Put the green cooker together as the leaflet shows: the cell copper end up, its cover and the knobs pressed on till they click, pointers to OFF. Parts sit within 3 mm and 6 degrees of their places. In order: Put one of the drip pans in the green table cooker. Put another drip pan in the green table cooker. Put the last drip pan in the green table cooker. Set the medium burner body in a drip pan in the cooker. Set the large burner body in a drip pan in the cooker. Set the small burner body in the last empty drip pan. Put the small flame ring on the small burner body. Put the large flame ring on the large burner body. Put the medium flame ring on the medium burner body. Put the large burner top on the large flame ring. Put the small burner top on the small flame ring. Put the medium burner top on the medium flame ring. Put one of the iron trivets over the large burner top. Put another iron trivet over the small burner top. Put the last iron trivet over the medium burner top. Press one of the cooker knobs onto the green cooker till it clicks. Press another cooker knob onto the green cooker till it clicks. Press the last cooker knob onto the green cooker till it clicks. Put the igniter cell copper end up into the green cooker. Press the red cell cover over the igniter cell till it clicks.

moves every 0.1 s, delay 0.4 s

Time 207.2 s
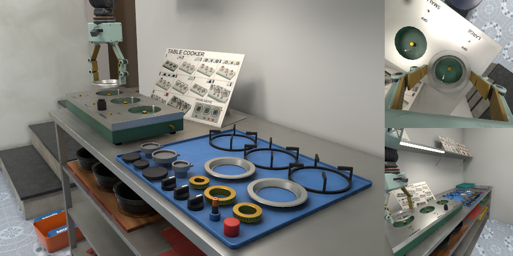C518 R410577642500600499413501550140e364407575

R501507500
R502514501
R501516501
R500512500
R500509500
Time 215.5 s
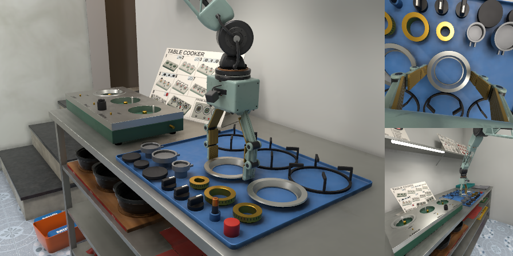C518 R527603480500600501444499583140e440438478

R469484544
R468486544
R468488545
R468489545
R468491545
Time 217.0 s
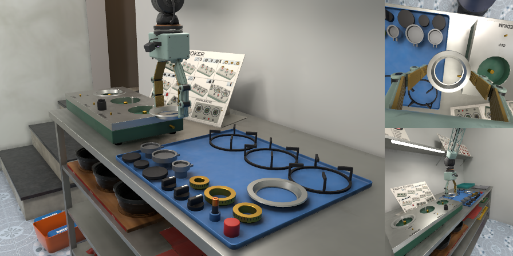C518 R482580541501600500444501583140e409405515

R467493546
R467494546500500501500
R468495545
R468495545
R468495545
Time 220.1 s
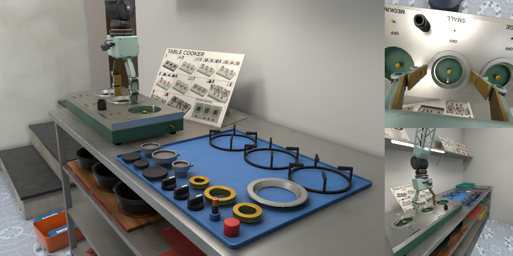C518 R434586606500600500446500584143e384407558

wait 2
R502491497
R505483492
R515481479500499500500
R524488467
R530494458500498501500
R531496455500497501500
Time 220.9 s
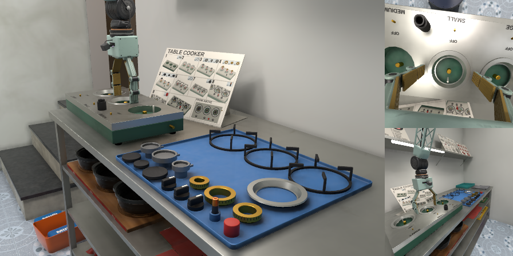C518 R435586606500600500446500584154e384406557

R533499454500497500500
R533501454499497499500
R532502455499497499500
R532503455499496499500
R533504454499496499500
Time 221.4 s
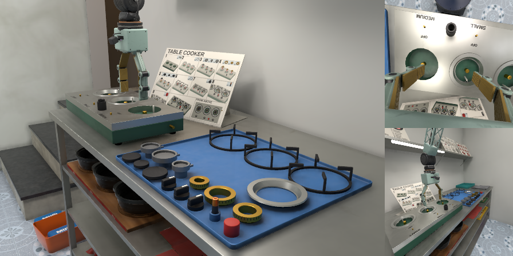C518 R447579589499600501443499582154e389402544

R533504454499496499500
R533504455498496499500
R532504455498495499500
R532504455498495499500
R533504454499495499500
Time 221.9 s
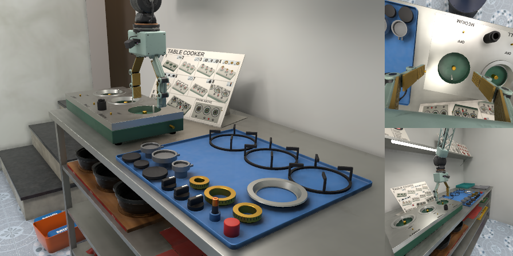C518 R466580563499600502437498577154e402404527

R532504455499495499500
R533504455499495499500
R532505455499496499500
R533505455499496498500
R533504455499495498500
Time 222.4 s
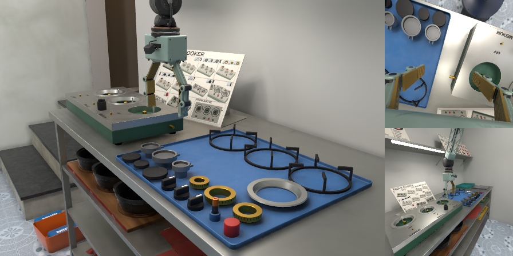C518 R481582542498600501431498572154e411407515

R532504455499495499500
R533504455499495499500
R533504455498495498500
R533504455498496498500
R532504455499496498500
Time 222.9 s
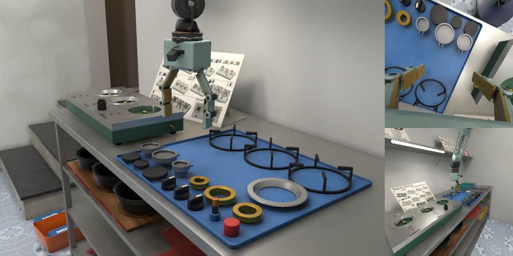C518 R500584516498600502424498564154e423415497

R533505454499496498500
R533505454499495498500
R533505455499496499500
R533505455499496499500
R533507455499496498500
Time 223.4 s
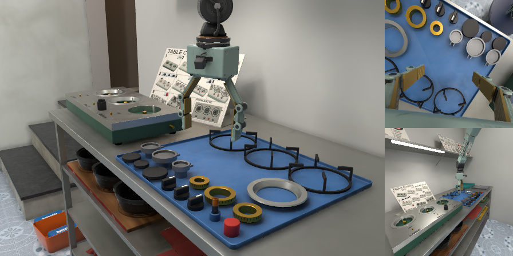C518 R517586492498600501418498557154e431425483

R532508456499497498500
R532508455499497498500
R532510456
R530513459499498498500
R527515464
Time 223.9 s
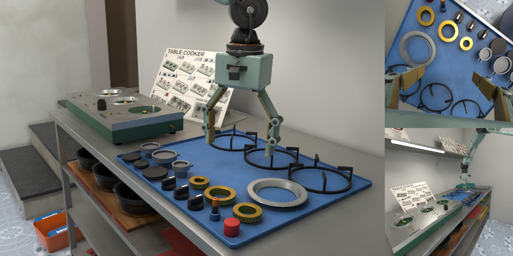C518 R535589468498600501414497551154e440439469

R519516475
R512514485
R505509495
R502504500
R500500501
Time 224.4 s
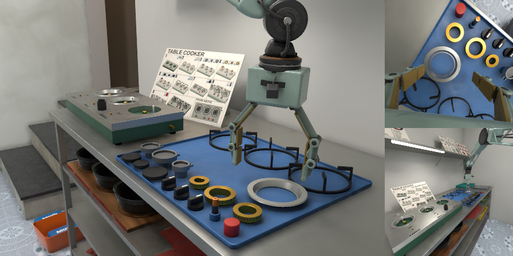C518 R549594449497600502412497548154e447454459

hold
R500501500
R499506501
R499513500
R500516500
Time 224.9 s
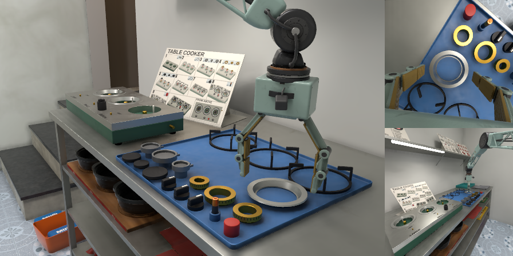C518 R552598445499600501412499548154e449459457

R500514500
R500508500
R500502500
hold
R500499500500500500477
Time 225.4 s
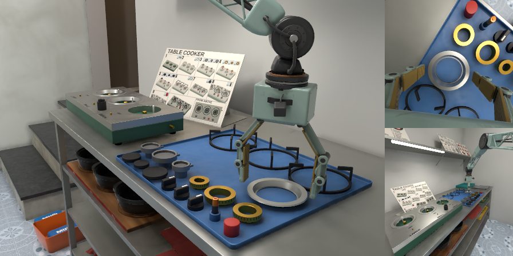C518 R552602445499600501412499548154e449461457

hold
hold
hold
hold
hold
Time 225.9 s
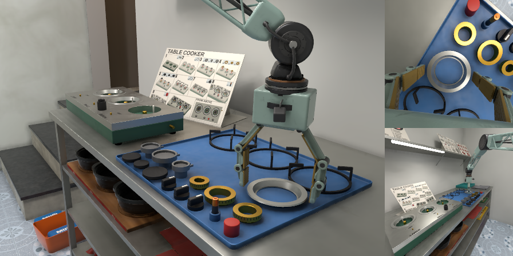C518 R552604445499600501412499548154e450462456

hold
hold
R498491504
R494482509
R484475522
R475478534
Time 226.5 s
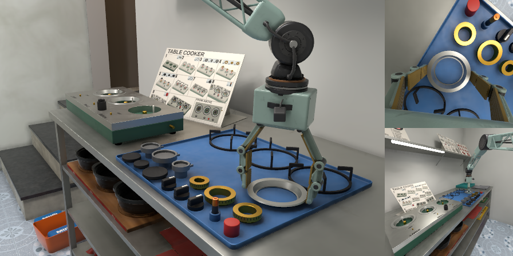C518 R552604445499600501412499548140e450462456

R469482542
R467484545
R466487546500500502500
R465488547
R466490547
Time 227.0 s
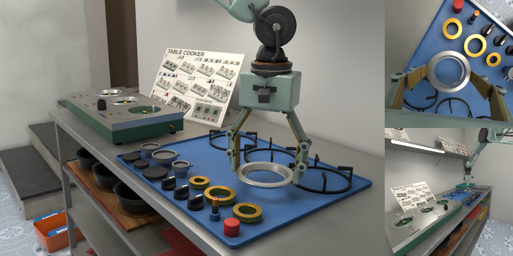C518 R542594458501600500412501548140e443444464

R466491547
R466491547
R465491547
R466492547501501502500
R466492547
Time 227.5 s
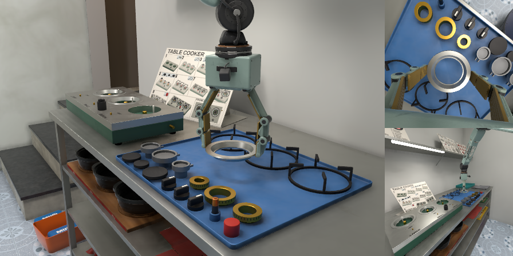C518 R526589479502600499412502548140e435430476

R466492547
R466492547
R466492547
R467492547
R467492547
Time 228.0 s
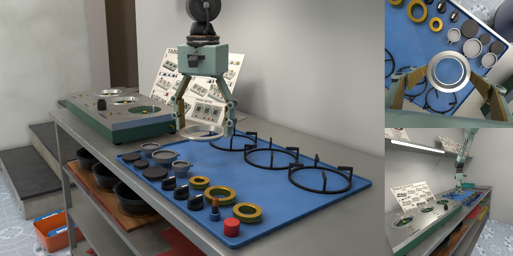C518 R508585504501600499413502549140e425417491

R466493547
R466492547
R466492548501501501500
R467493548
R466494547
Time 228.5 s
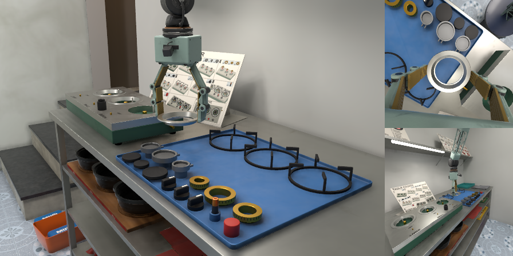C518 R490581528501600499413501549140e415408506

R466494547
R466494547
R470497543
R475501536
R484506524
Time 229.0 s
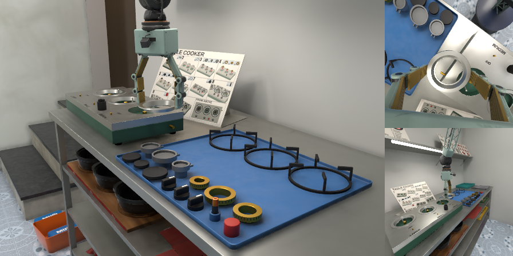C518 R471577552502600499413502550140e403402521

R492509512
R498507504
R500503500
hold
hold
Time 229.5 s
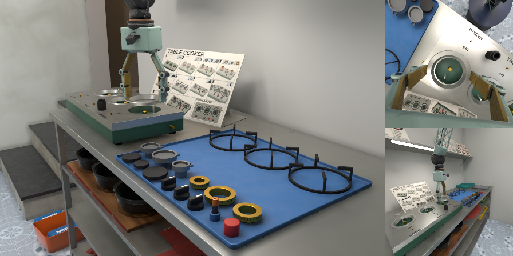C518 R458578571501600499413501550140e395401534

hold
hold
R500506501
R500512501
R500514500
R500510500
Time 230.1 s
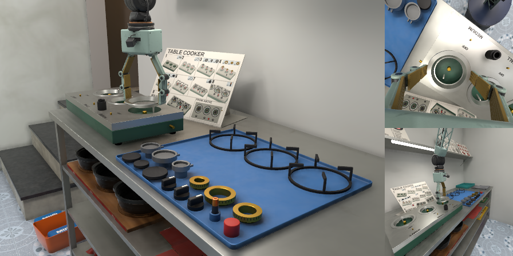C518 R458579571500600500413500550140e396401533

R500508500
R500509500
R500506500
hold
hold
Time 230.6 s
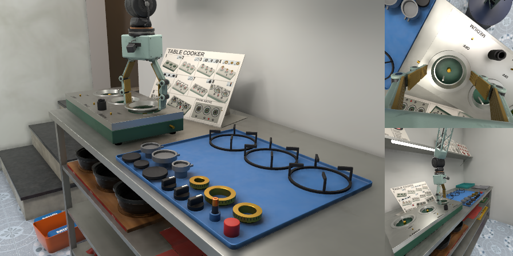C518 R458584571500600500413500550140e399404535

R500500500
R500501500500500500513
hold
hold
R500500500
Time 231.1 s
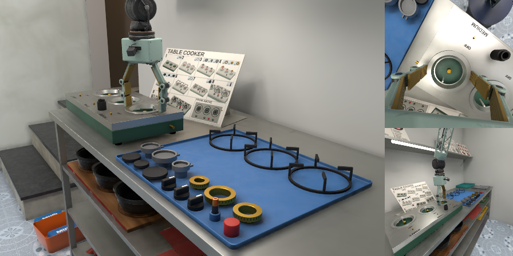C518 R458586571500600500413500550140e399405536

hold
hold
hold
R500490499
R501480496500500500460
R503473483500498500460
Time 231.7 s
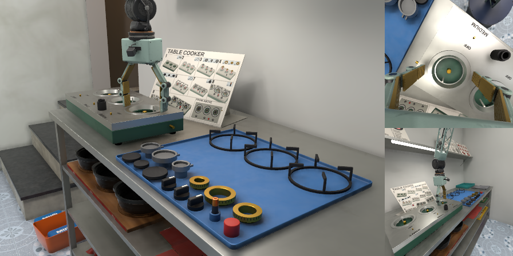C518 R458587571500600500413500550153e399405536

R506476468500495501460
R509484455500491501460
R509493449500487501460
R509501446499485501460
R510505445499484500500
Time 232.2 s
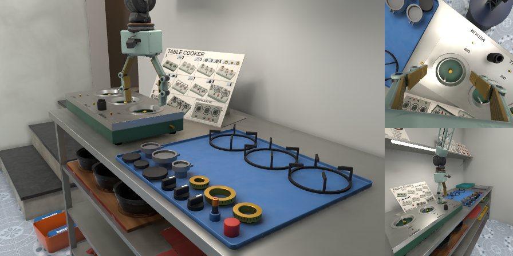C518 R459577564500600500412500547126e396399529

R510508447499483500500
R510510447499483500500
R509512448498484500500
R509514448498486500500
R509517453498490500500
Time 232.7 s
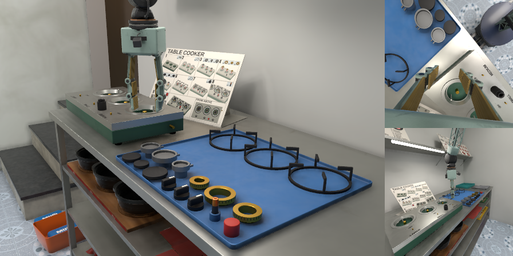C518 R465577537500600502402499521072e401396512

R508519459498494499500
R505519474
R502516486
R501510495
hold
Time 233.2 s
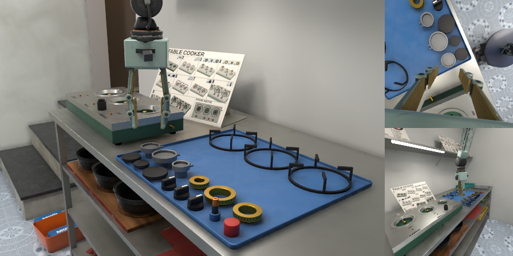C518 R470585511499600501400499499072e409400498

R499499500499500500500
hold
hold
R500508501
R500515501
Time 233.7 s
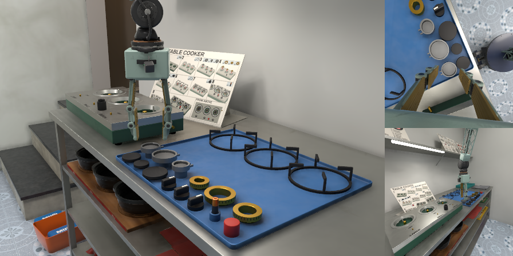C518 R470589508500600500400500498072e412403496

R500519501
R500515500
R500508500
hold
hold
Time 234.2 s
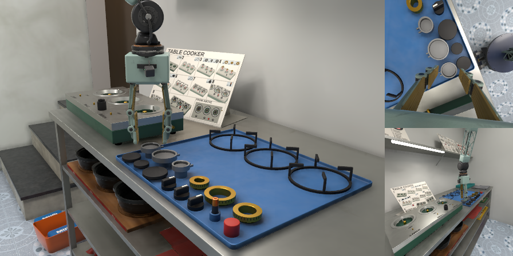C518 R470594508499600500400499498072e415406497

R500500500500500500477
hold
hold
hold
hold
hold
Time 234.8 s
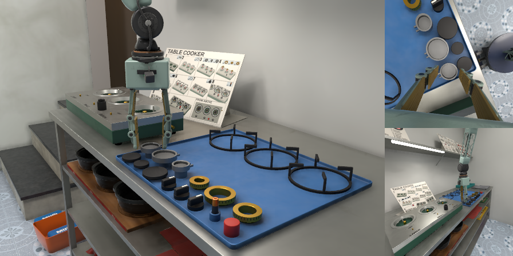C518 R470596508499600500400499498072e416407497

hold
hold
R500489501
R499477505
R497465516
R495463530500500500500
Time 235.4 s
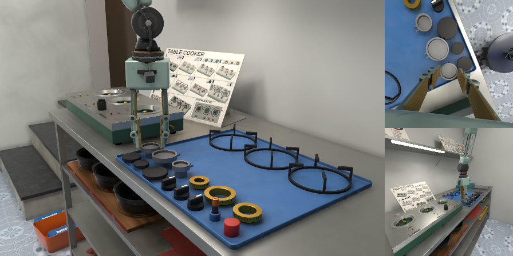C518 R470596508499600500400499498058e416407497

R492465542
R491470549
R491475552501501500500
R491479554
R490481555
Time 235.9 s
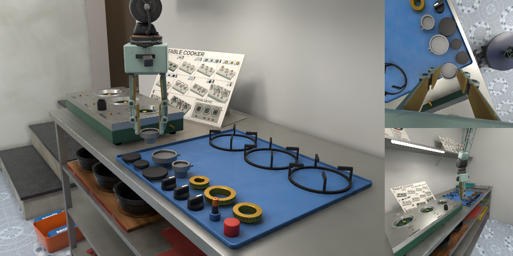C518 R468582516500600500400500499058e405397503

R490484556501501501500
R490486556
R490489556
R491496551
R492504543
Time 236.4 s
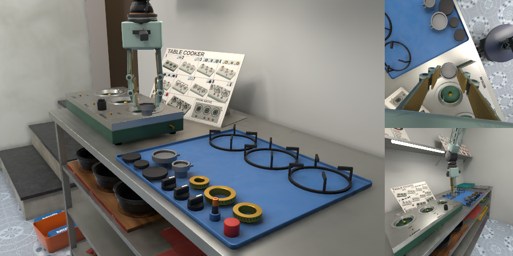C518 R464571541501600499400501500058e396393515

R496512526
R499515510
R501510501503500500500
hold
hold
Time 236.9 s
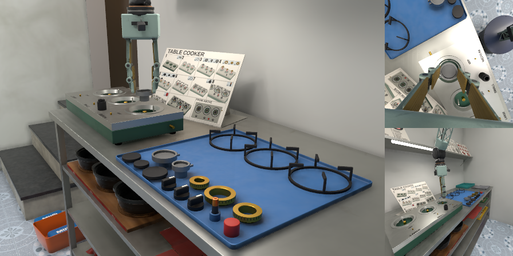C518 R458568570500600498400500500058e391396531

hold
hold
hold
R500508500500501500500
R499515499
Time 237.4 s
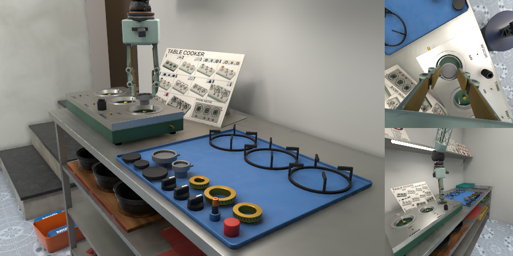C518 R458571571500600501400500501058e392397531

R500517499
R500512499
R500510500
R500511500
R500511500
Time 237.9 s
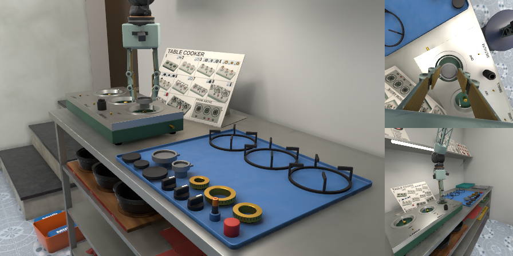C518 R458575570500600500400499501058e394398532

R500511500
hold
R500502500
hold
hold
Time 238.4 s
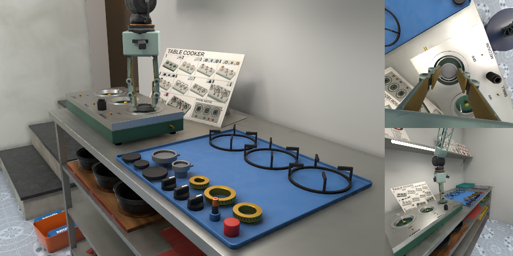C518 R458581570500600500400500501058e397402534

R500500500500500500514
hold
hold
hold
hold
hold
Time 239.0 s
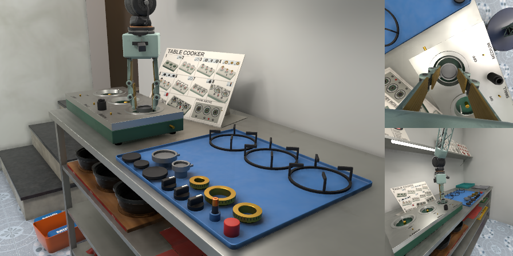C518 R458582570500600501400500501058e398403534

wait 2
R501491497
R503483491500500500512
R507481475500501500500
R512489460500503500500
R515496449500506501500
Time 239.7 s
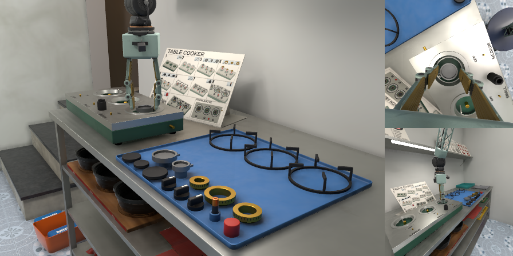C518 R458582570500600501400500501072e398403534

R515499446499507501500
R516502445499508500500
R516504445499509500500
R516506446498509500500
R516507446498510500500
